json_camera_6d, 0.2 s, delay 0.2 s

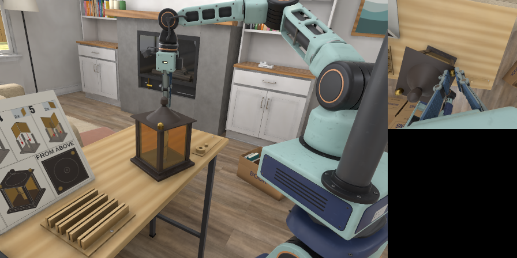R -101 -97 893, -7 91 40, 10 -39 91, 17. Base. Camera 1277, 8 -92 -39
{"arm": {"position": [-0.101, -0.097, 0.893], "rotation": [-0.992, -0.107, 0.064, 0.101, -0.391, 0.915], "gripper": 0.017}, "base": [0.000, 0.000, 0.000]}

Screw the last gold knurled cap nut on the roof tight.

{"arm": {"position": [-0.099, -0.097, 0.892], "rotation": [-0.742, -0.312, 0.593, 0.667, -0.254, 0.701], "gripper": 0.000}, "base": [0.000, 0.000, 0.000]}
